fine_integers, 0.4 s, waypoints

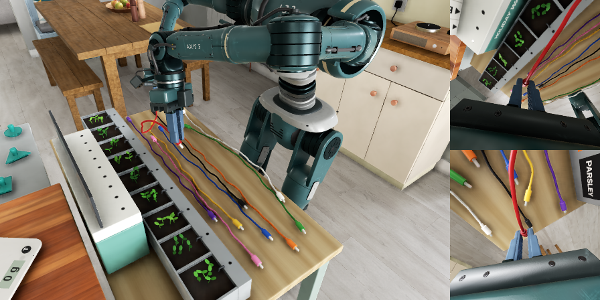R 318 -384 78, 9 -21 -97, 94 -30 15, 12. L 465 86 231, 11 27 -96, -85 -47 -23, 12. Base. Camera 727 671 673, -45 -65 -61, -82 57 0
31753,-38441,7849,23641,17094,-780,1202,46541,8598,23058,-24699,14174,528,1206,0,0,0

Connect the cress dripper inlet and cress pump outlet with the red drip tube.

35533,-32086,10341,26169,16401,3013,0,53009,-3711,27985,-27294,12065,-3517,0,-17,2,0
